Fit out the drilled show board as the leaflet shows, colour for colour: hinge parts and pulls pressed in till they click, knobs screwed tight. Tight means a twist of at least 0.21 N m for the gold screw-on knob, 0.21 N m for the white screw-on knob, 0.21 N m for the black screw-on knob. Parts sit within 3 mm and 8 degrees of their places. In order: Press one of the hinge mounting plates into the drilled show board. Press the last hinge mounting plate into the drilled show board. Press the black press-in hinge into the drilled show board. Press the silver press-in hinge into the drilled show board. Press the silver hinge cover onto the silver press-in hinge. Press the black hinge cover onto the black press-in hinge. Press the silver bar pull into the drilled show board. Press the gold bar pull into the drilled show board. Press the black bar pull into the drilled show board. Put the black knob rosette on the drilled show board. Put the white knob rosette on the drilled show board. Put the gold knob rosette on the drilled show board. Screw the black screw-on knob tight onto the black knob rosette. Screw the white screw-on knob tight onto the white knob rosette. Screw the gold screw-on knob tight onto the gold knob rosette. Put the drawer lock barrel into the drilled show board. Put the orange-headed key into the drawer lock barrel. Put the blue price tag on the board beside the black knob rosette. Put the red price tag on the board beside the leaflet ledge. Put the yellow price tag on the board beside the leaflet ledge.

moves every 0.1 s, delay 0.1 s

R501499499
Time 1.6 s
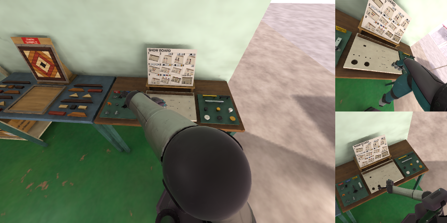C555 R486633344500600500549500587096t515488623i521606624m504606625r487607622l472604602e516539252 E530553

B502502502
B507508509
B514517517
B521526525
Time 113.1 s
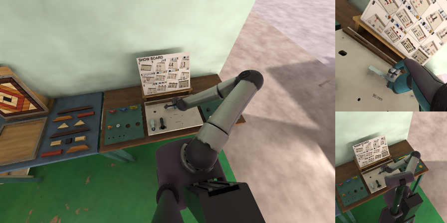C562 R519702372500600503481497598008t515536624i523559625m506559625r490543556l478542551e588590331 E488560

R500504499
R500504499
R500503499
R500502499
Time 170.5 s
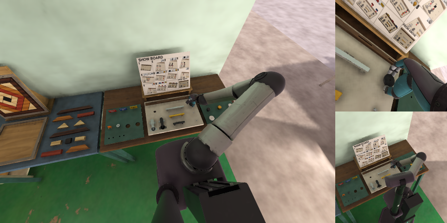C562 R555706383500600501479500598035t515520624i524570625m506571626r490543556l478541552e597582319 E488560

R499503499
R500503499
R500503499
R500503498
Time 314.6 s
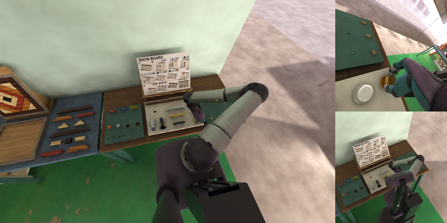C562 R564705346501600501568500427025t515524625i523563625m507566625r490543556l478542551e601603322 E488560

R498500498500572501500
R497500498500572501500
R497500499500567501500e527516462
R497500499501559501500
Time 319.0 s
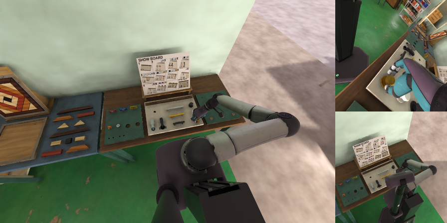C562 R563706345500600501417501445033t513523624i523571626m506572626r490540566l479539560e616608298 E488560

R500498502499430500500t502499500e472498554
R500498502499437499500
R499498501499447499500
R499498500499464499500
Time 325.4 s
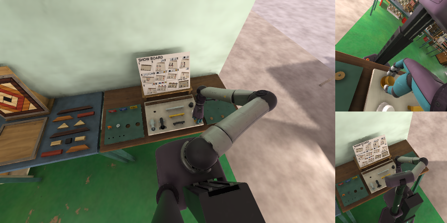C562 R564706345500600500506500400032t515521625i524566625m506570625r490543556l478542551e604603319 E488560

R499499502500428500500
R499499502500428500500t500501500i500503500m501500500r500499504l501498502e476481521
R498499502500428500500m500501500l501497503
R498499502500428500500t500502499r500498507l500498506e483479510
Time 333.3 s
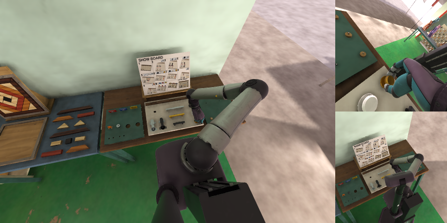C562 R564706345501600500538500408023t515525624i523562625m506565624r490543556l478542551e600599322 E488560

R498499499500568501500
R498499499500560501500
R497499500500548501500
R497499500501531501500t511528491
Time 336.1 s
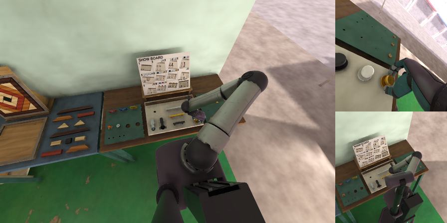C562 R563706346500600500600500504036t515521624i524572626m506573625r490541566l478539559e590588328 E488560

Rt500504500i500494499m500496500
Ri500494500m500496500
Rt500504500i500496500m501496500
Rt500499500i500496500m501496500
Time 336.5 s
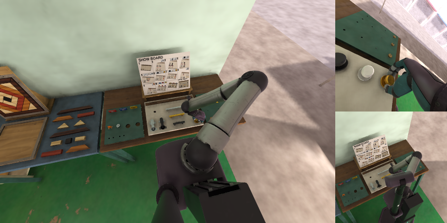C562 R563706346500600500600500503027t515524624i524566625m506568625r490541566l478539559e590588328 E488560

Ri500501500m500496500
Rt501508499i499496499m500497499
Rt502519495i499491497m499493497r500500497l500500498
Rt502523494i498489497m499491496l501500497
R500499499500509500500t502519494i499490497
R501499499500522500500t502520494i498489497m500490496r500500497l501501498
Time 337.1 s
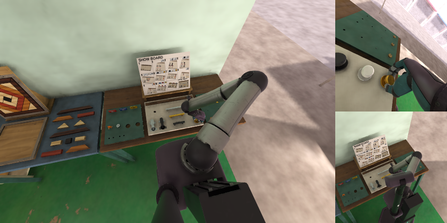C562 R563706346500600500600500503024t515526624i524565625m506567625r490541563l479539557e590588328 E488560

R501499498500538500500t502521494m500489496l501500498e506514500
R501499498500550500500t504524492i498488496m500488495r500500497l500500498
R501499497500552500500t507527491i498488496m499486495r500500497l500500498
R500499496500548500500t509528491l500500498
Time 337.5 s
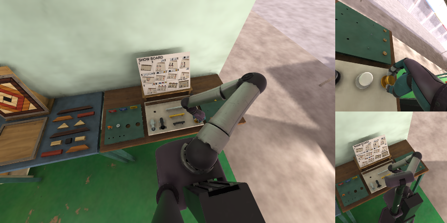C562 R563706347500600501593500464023t509526624i524561624m507567625r490540560l479540555e592592328 E488560

R499499495500534500500t512527491i498491497m499485494r500501497l500501498e508512496
R499499495499520500500t515527491l500501498e507509496
hold
Rt518527491m499484493r499501499l500501498
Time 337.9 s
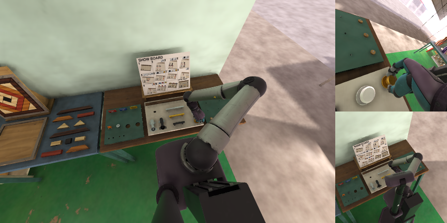C562 R564706346501600500575500434021t506527623i525560624m507568625r491541557l479541552e594595327 E488560

R498499496
R498499496500502501500t519528490i497491497r499501499
hold
Rt520528490r500501499
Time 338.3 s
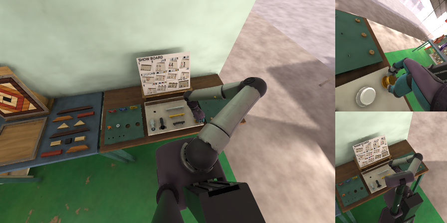C562 R564706346500600500574500433021t507528623i525560624m507568625r490542556l478542551e594595326 E488560

Rt516524492i497492497m499486494
R498499496500495500500t507510498i499496499m499494498
R498499495499488500500t491498500i500501500m500501500r500499500
R497498495499487500500t487494500i501504500m500503500
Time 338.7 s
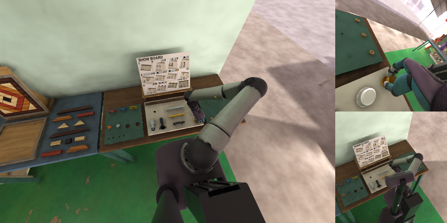C562 R564706346500600501576500435019t520530623i525560624m506568625r490543556l478542551e594595326 E488560

R497496496t488493500i501506500m501505500
R497487497500495500500t495488499i501516500m500513500r500498502l501498502
R496476499t502488500i501517500m500508500r500499506l500498505
R486475498500493500500t505493500i498513500r500500505l500499504
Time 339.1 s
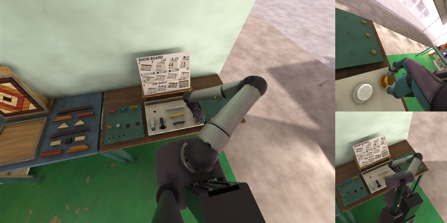C562 R563703346500600500582500442040t508519624i526571625m507577625r490541557l479540552e593591327 E488560

R471480498500486500500t505499501i498504501r500500504l500499506
R453489496500478500500r500500502e473497522
R439494496500472500500t502501500i499498500r500500502l501499504e463504531
R431497494500469500500r500500502e455509535
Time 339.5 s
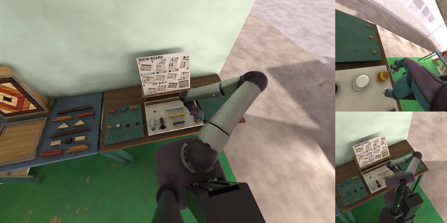C562 R553698346500600500590500456049t514515624i524579626m507578625r490540562l478539558e586589332 E488560

R428499494500467500500t501500500r500500502
R426499493500466500500r500500502
R426500493500466500500r500500502
R426500493500466500500e435511528
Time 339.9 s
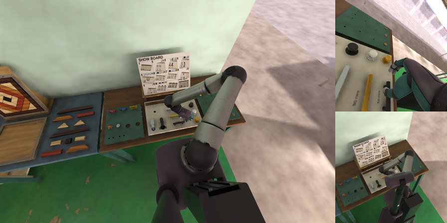C562 R531697344500600500600500491048t515515624i524578625m507578625r490541565l479539559e568592343 E488560

R426500494500466500500e436512523
R426499494500466501500
R426500494500466501500
R426499493500466501500
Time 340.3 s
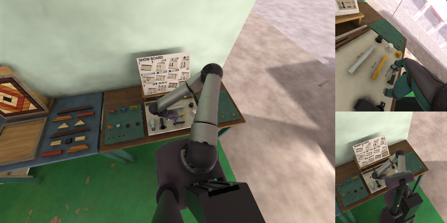C562 R507697342501600500596500529048t515515624i524578625m507578625r490540566l479539559e547595349 E488560

R426500493500466501500e435507503
R426499493501466500500e438507500
R426499494501466500500e442506497
R426499494500466501500e447504494
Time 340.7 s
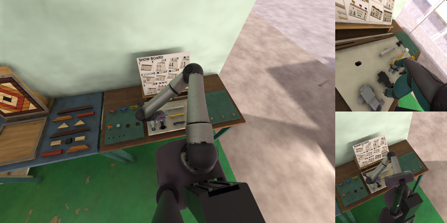C562 R483697340501600500578500562048t515515624i524578625m507578625r490540566l479539559e527597350 E488560

R427499494500466501500e450503491
R427499494500466501500e453502489
R427499494500466501500e456502488
R426499494500466501500e459501487
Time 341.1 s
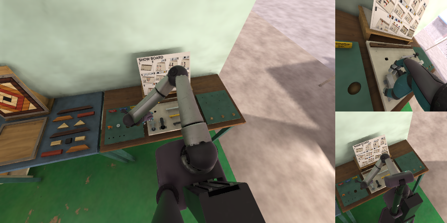C562 R459697339501600500550500587048t515515624i524578625m507578625r490540566l479539559e511598347 E488560

R427499494501466501500e461502486
R427499494501466501500e464504486
R427499494500466501500e467505486
R429502495500467501500e471507487
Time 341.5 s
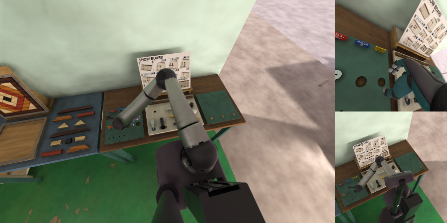C562 R436698337501600500515500599048t515515624i524578625m507578625r490540566l479539559e499599342 E488560

R431506495500468501500e472511487
R439515496501476501500e471519486
R449524497501485501500
R462527497
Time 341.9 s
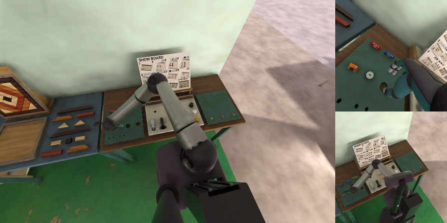C562 R414700335501600500482500598048t515515624i524578625m507578625r490540566l479539559e489604338 E488560

R474525498500498501500
R486517499
R494509500
hold
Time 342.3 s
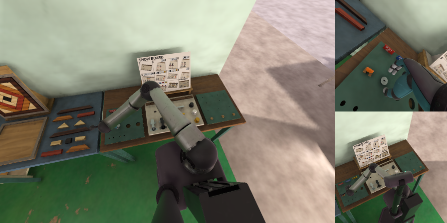C562 R405708335501600500479500598048t515515624i524578625m507578625r490540566l479539559e484609334 E488560

hold
hold
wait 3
R503498499
hold
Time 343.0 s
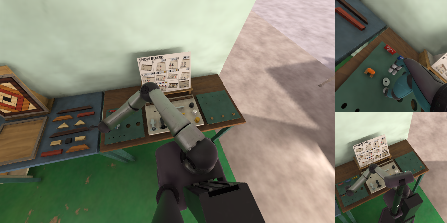C562 R405708335500600500479500598048t515515624i524578625m507578625r490540566l479539559e484610334 E488560

hold
hold
hold
R501505499t500505500i500495500m500495500
R501512499
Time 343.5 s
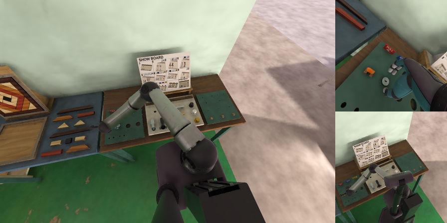C562 R405708335500600500479500598048t515515624i524578625m507578625r490540566l479539559e484610335 E488560

R501516499t500505500m500495500
R501515500i500499500m500499500
R501511500t501511498i500496500m500495499r500500498l500501498
Rt500503499i500499500m500498499r500499500l500501500
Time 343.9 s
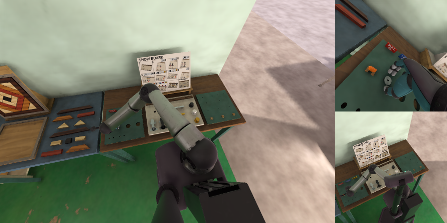C562 R405713335500600500479500598038t515520624i524573625m506573625r490540566l479539559e483613334 E488560

R501503499t501509498i500495499m500495499r500500498l500501499
Rt500495501i500501500m500502501r500500501l500500501
hold
hold
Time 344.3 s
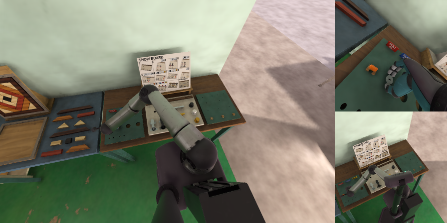C562 R405714335500600500479500598030t515525624i524570625m506570625r490540565l478540559e483613334 E488560

Rt500504500i500497500m500495500
Rt500505500m500495500
Rm500495500
Rt500504500i500497500m500495500
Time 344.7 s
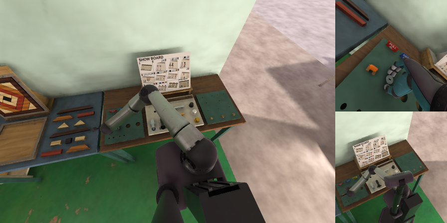C562 R405714335500600500479500598027t515526624i524569625m506568625r490540566l478539559e483613334 E488560

Rt500504500i500497501
Rm500499500
Rt499500500i500501501m500499500
Rt501512497i499496499m499493498r500500499l501500499
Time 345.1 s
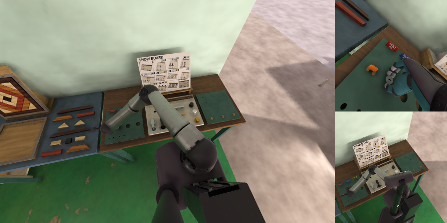C562 R405714335500600500479500598024t515527625i524566626m507566626r490540566l478539559e483613334 E488560

R501499500t502522493i499491497m499488495r500500497l501500497
R501498500t502523492i499490496
R501494499t501520494i499491497m500488495r500500497
R501484499t500515496i499494498m500490497r500500497l500500498
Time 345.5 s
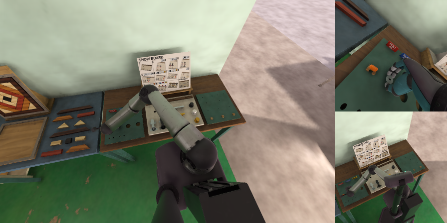C562 R405714335500600500479500598020t516530624i524565625m506565625r490540563l479539557e483613334 E488560

R502473499t500511497i499496499m500492497l500500498
R504465501t500511497r500500497l500501498
R508461502t499510497i499497499m500493497r500500497l501501498e512476507
R514462505t499509498m500493498l500501498e518476510
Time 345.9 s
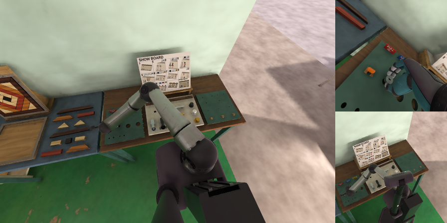C562 R406706335500600500479500598021t516529624i524565625m506565625r490540560l479540554e485607335 E488560

R521465508m500494498r500501498l500501498
R532472513r500501498l500501498
R542479517i500497500
R552487521
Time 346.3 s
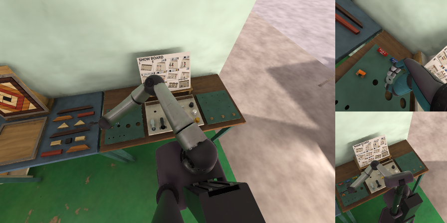C562 R412696338500600500479500598021t515528624i523565625m506565626r490541557l479541552e494598340 E488560

R559493525r499501499e549482519
R563497526e553485518
R565498527t500508498i500498499r499502499e557485516
R566499526e557484512
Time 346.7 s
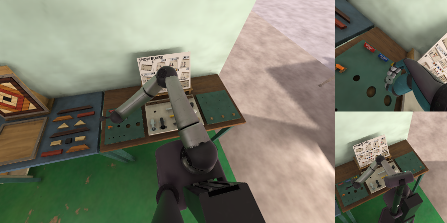C562 R430694346500600500479500598021t515528624i524565625m506565626r490542556l479541551e511593346 E488560

R566499526t499507498i500499499m500495498r500501500e557483508
R565501526r500500501e557485505
R565503527t500508498i499498500m500494498e557488503
R564510526t500510498i499497500m500493498e553493501
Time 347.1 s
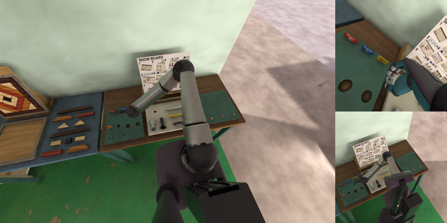C562 R451694355500600500479500598022t515528624i524565625m506565626r490542557l479542551e529588348 E488560

R561517525t500512497i499496499m500492497r500501499e550500501
R554523521e542508501
R546525518t500511497
R535523513i500497499
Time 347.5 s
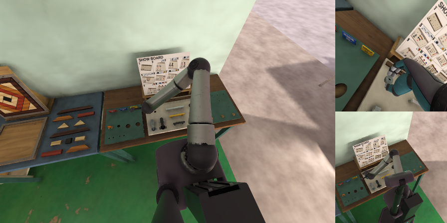C562 R469700364500600500479500598021t515529624i524565625m506565626r490543556l479541551e543589348 E488560

R525518509
R515511505
hold
hold
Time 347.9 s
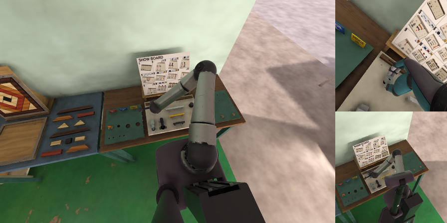C562 R476705367500600500479500598021t515529624i524565625m506565626r490543556l479541551e547592349 E488560

hold
hold
R501501499500498498500
R501504498501495496500
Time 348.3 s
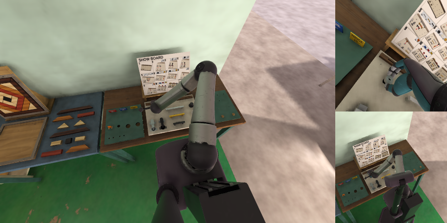C562 R477706367500600500479500598021t515529624i524565625m506565626r490543556l479541551e547592349 E488560

R502505498
R503505499
R501503500
R499502501
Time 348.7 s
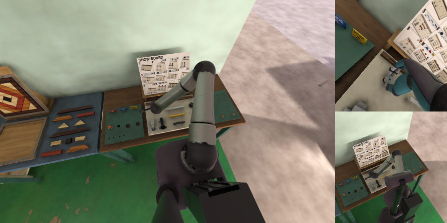C562 R477708367503600501475500597021t515529624i524565625m506565626r490543556l479541551e546592349 E488560

R498501500
R498500498
R500500496
R501500496
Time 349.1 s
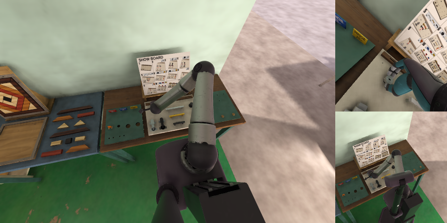C562 R477708367504600501475500597021t515529624i524565625m506565626r490543556l479541551e545592349 E488560

R503500497
R504500500
R503500502
R501500502
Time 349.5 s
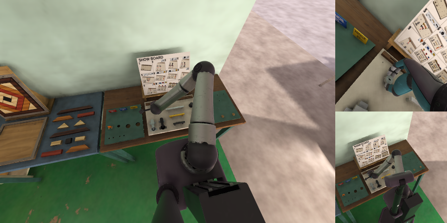C562 R477708367504600501475500597021t515529624i524565625m506565626r490543556l479541551e546592349 E488560

R499500501
R497500499
R498500497e500503501
R500500496t501513497m500492497e503503501
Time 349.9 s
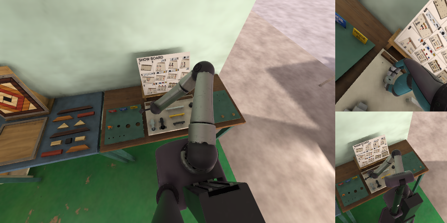C562 R477708367504600501475500597021t515528624i524565625m506565626r490543556l479541551e545593349 E488560

R503500497t502514496m500491496
R504500498
R503500500t501513496
R502500502
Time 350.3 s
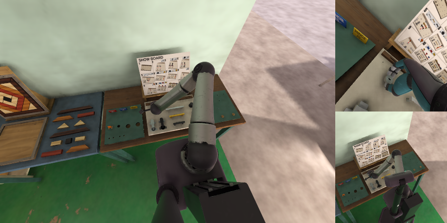C562 R477709366503600501475500597021t517529624i524565625m507565625r490543556l479541551e546594349 E488560

R500500501t499513496i499495499
R499500500t499514496m499490496
R499500499t500515496
R500501499
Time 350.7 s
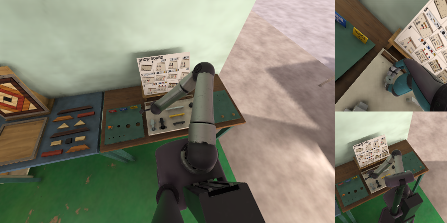C562 R477709367504600501475500597021t516529624i524565625m506565625r490543556l479541551e546594349 E488560

hold
Rt500515496
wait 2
R501501499t500514496i499496499
R501502499t500513496
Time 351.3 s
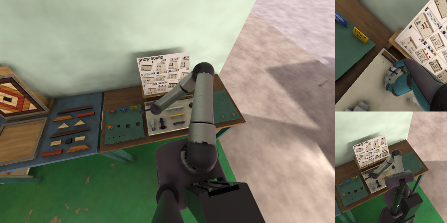C562 R477710367504600501475500597021t516529624i524565625m506565625r490543556l479541551e546594349 E488560

R501503499
R501503499
hold
hold
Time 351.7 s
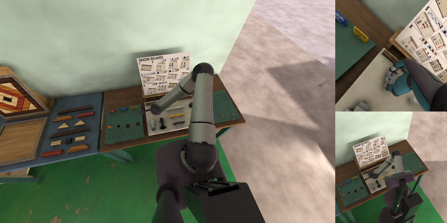C562 R477711367504600501475500597021t516529624i524565625m506565625r490543556l479541551e545595350 E488560

Rt499514496
hold
hold
Rt500507498i500498499m500495498
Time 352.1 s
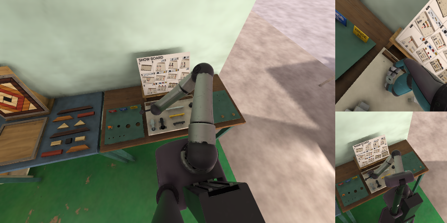C562 R477711367504600501475500597021t516529624i524565625m506565625r490543556l479541551e545595350 E488560

Rt501500500i500500501m500499500
Rt500498500i500502500m500502500
Rt500496500i500504500m500504500
R501499499t500493500i500509500m500508500r500499502l500499502
Rt499493500m500507500r500500504l500499504
